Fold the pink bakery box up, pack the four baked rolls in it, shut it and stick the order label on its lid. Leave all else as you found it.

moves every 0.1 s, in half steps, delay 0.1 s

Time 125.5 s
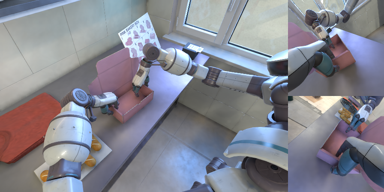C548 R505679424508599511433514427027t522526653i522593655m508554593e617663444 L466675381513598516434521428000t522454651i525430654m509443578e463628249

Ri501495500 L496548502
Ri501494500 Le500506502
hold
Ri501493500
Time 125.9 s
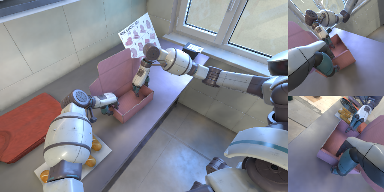C548 R505679424508599511433514427027t522526653i521593655m508554593e617664444 L466676381512598517434521428000t523454651i525430654m509442577e463628248

R502530506502498494500t500498500i501495500
R509522511481498513500t500495500i501498500
R517514519454498535500t500495500i501500499
R516504523460500533500t500496500i500503500
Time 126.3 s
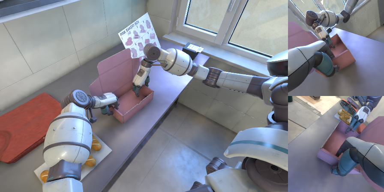C548 R505679424503600505433506426029t522524653i522591655m508555593e620666443 L466676381512598517434521428000t523454651i525430654m509442577e463627248

R512504523481502517500i499504500m500497500 Lt501489497i502515494
R505504522i499504500m501494497
R505504520m501492497
R505490518498504500500m501492497
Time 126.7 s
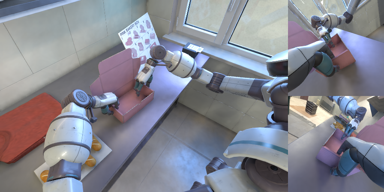C548 R506678424489599490435485426037t521520653i522595655m508561594e627673441 L466676381512598517434521428000t523454651i525430654m509442578e463627248

R503474516502504496500m500491497
R501452514505502492500m500491497
R497434508507502491500m500493498e476448526
R492420501509500491500m500499500
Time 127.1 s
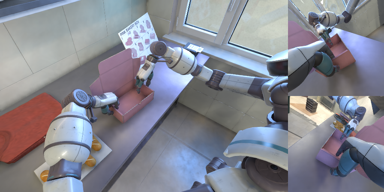C548 R507671426493600494433491426034t522520653i522596655m508553592e625668443 L466676381512598517434521428000t523454651i525430654m509442577e463627248

R492414499509502489500m500503501
R489422493504522498500
R485436487499548510500
R487444483495562518500
